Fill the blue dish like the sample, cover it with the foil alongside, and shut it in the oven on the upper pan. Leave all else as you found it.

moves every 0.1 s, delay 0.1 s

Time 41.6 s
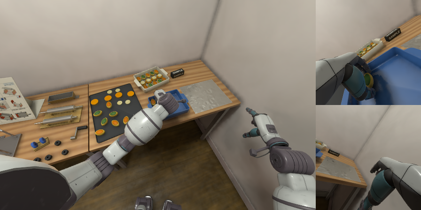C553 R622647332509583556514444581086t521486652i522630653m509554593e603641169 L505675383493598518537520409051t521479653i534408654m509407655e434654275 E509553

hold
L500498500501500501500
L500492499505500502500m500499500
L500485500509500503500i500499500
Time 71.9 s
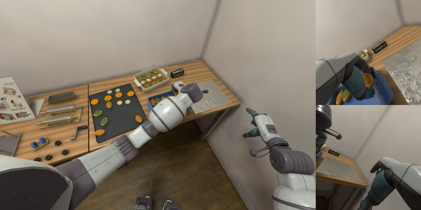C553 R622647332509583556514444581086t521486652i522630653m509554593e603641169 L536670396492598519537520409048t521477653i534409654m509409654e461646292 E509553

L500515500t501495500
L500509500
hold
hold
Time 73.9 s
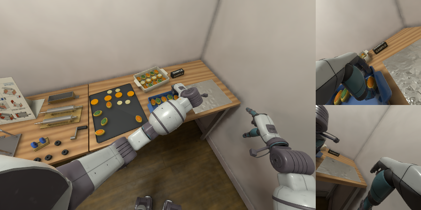C553 R622647332509583556514444581086t521486652i522630653m509554593e603641169 L536671396489596526536529411054t521480654i534405655m509405654e459647291 E509553

L496497509511500505500
L496498510509500504500e493497506
L496499510
L496500509
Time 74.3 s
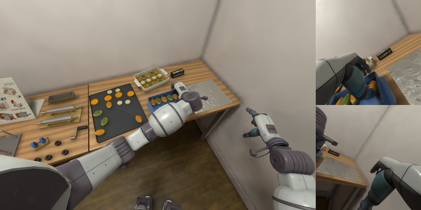C553 R622648332509583556514444581086t521486652i522630653m509554593e603641169 L534668400483590541533544417054t521480654i534405655m509405654e456647292 E509553

L498500506
L499492503
L499480501t500500499
L490474498499500499500
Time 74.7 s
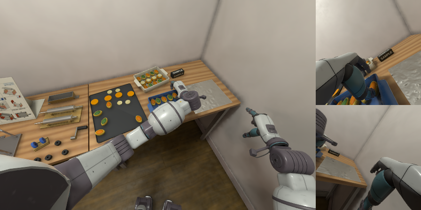C553 R622648332509583556514444581086t521486652i522630653m509554593e603641169 L533667403483589542533545417054t521480654i534405655m509405654e456646293 E509553

L474476494497499499500e479501500
L458483491496499498500e466504496
L448492489495500498500e458506490
L443499488494500498500e455506485
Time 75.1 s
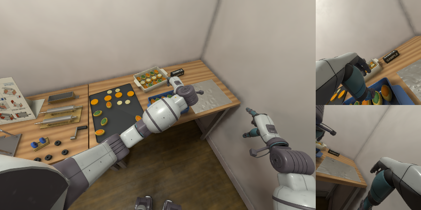C553 R621648332509583556514444581086t521486652i522630653m509554593e603641169 L523658401484591539534542416054t521479653i534405655m509405654e448646293 E509553

L443501488494500498500e455504484
L444500489494499498500e456501484
L444502488494499498500e456500484
L444501488494500498500e456498483
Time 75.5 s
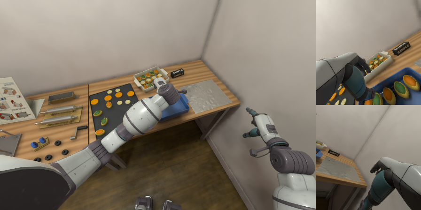C553 R622648332509583556514444581086t521486652i522630653m509554593e603641169 L500658395488594531535534413054t521479653i534405655m509405654e429648287 E509553

L444502488493500498500e456496482
L444499489494499498500e457493483
L444500489494499498500e457492482
L444502488494500498500e457491480
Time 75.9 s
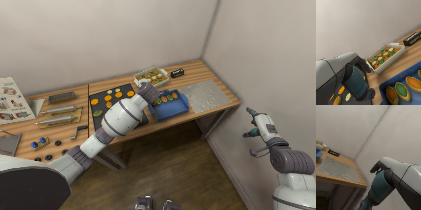C553 R622647332509583556514444581086t521486652i522630653m509554593e603641169 L474658389491597522537524410054t521479653i534405655m509405654e406646277 E509553

L444501488494500498500e457488480
L444500488494500498500e458486479
L444500489494500498500e459484479
L444502489494499498500e460482478
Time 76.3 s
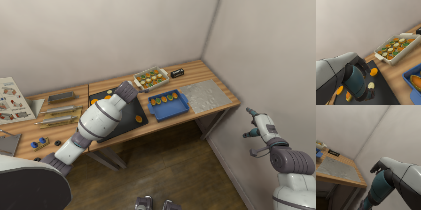C553 R622647332509583556514444581086t521486652i522630653m509554593e603641169 L453658384494599515537516409054t521479653i534405655m509405654e392642270 E509553

L444505488493499498500e461481477
L446510489494500497500e464481476
L450516490494500497500e469483475
L458518491495500498500e476486479
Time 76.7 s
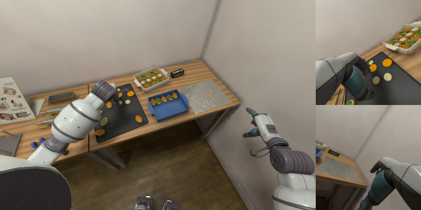C553 R622648332509583556514444581086t521486652i522630653m509554593e603641169 L430660379498600506538506408054t521479653i534405655m509405654e375634260 E509553

L470516494496499499500e484490485
L482513496
hold
hold
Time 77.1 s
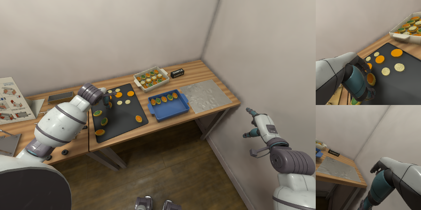C553 R622647332509583556514444581086t521486652i522630653m509554593e603641169 L417667376500600500539500408054t521479653i534405655m509405654e368630253 E509553

hold
L500500500
L499504503t500504500i500496500m500496500
L497509509500499500500
